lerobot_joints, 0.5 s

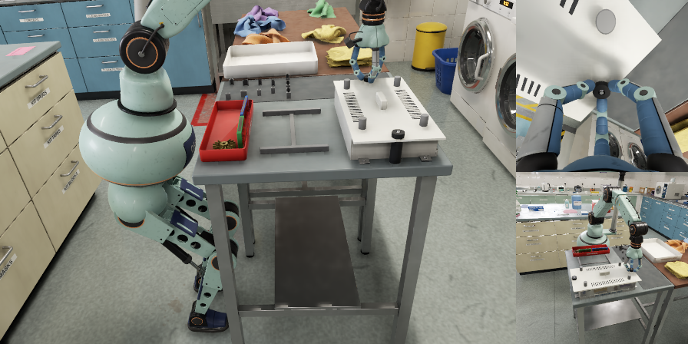R joints -4 36 71 -1 62 -90, 581 44 75, 0 0 -100, -8 100 0, 24, tips 0 -21 147, 16 10 147, -17 10 147. Torso joints 202. Base. Camera 276 -1119 513, -3 84 -54, 100 -1 -7
{"j1.pos": -4.2, "j2.pos": 35.7, "j3.pos": 71.5, "j4.pos": -0.6, "j5.pos": 62.5, "j6.pos": -90.0, "grip.pos": 17, "thumb_x.pos": 0.0, "thumb_y.pos": -20.6, "thumb_z.pos": 146.6, "index_x.pos": 16.3, "index_y.pos": 9.6, "index_z.pos": 147.2, "middle_x.pos": -17.2, "middle_y.pos": 9.8, "middle_z.pos": 146.9, "t1.pos": 201.9, "forward.pos": 0.0, "left.pos": 0.0, "turn_left.pos": 0.0}

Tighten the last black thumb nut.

{"j1.pos": -4.3, "j2.pos": 35.5, "j3.pos": 71.8, "j4.pos": -0.8, "j5.pos": 62.1, "j6.pos": -27.9, "grip.pos": 4, "thumb_x.pos": 0.0, "thumb_y.pos": -11.1, "thumb_z.pos": 142.5, "index_x.pos": 3.3, "index_y.pos": 2.0, "index_z.pos": 139.6, "middle_x.pos": -4.3, "middle_y.pos": 2.1, "middle_z.pos": 140.3, "t1.pos": 201.9, "forward.pos": -0.2, "left.pos": 0.1, "turn_left.pos": 0.0}
